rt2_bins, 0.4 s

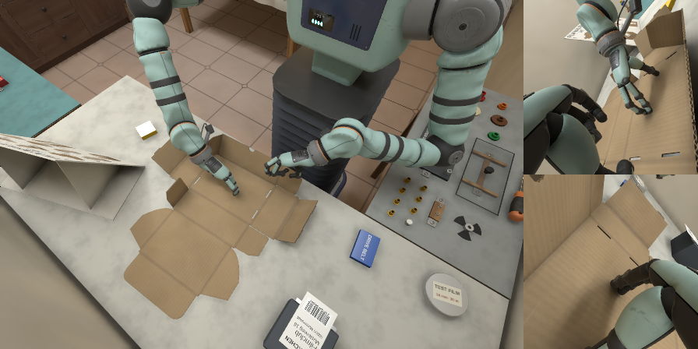R 450 -97 13, 1 2 -100, 6 100 2, 81, tips 13 -10 103, 17 88 105, 4 89 104. L 376 55 99, 34 -14 -93, -61 72 -33, 32, tips 13 -9 91, 13 -70 92, 5 -37 62. Base. Camera 660 217 684, -39 -31 -87, -59 80 -2

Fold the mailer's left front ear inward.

0 128 128 128 128 128 128 0 128 128 128 128 128 128 128 128 128 93 128 117 109 94 170 154 128 128 128 128 128 128 128 128 128 128 128 128
